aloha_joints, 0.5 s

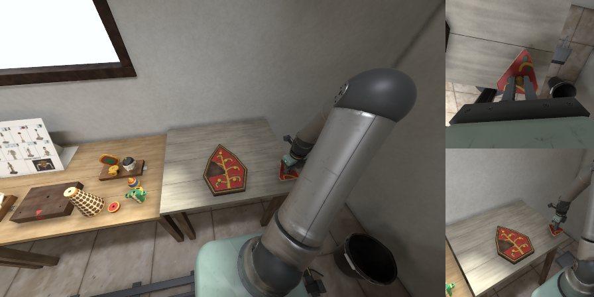R joints 44 29 9 121 -8 31 -45, 388 -257 75, 0 0 -100, 26 -97 0, 17. Torso joints 503. Camera 9 137 733, 65 -11 -75, -17 -99 0
[0.764, 0.506, 0.149, 2.103, -0.136, 0.538, -0.781, 0.15, 0.503]

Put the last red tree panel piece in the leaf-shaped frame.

[0.692, 0.463, 0.159, 2.138, -0.128, 0.549, -0.716, 0.00, 0.503]
